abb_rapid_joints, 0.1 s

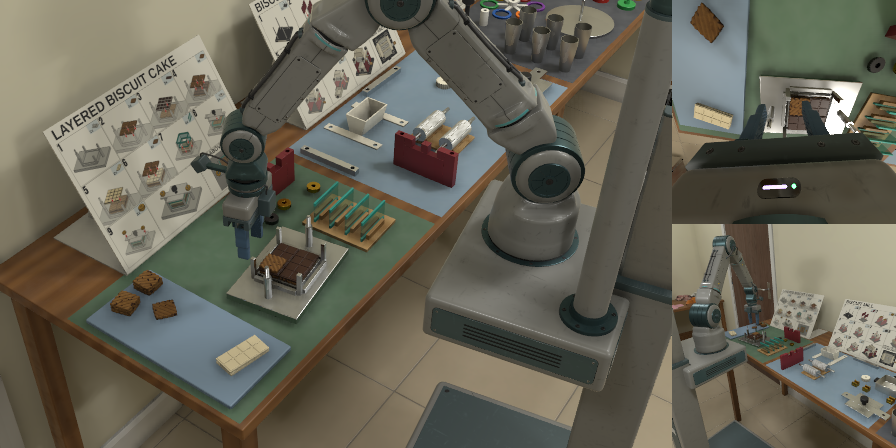R joints -23 35 0 110 0 35 16, 504 191 910, 0 0 -100, 13 -99 0, 50. Torso joints 555. Base. Camera -145 1244 1982, 32 -70 -64, -91 -42 1
MoveAbsJ [-23.2,34.8,0.0,109.6,0.2,35.3,15.6], vmax, fine, tool0;
g_MoveTo 50.1;
Set_torso [554.7];
Set_base [0.0,0.0,0.0];

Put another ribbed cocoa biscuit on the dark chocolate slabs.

MoveAbsJ [-23.5,39.5,3.3,97.9,-2.9,42.3,8.2], vmax, fine, tool0;
Set_base [0.1,0.0,0.0];
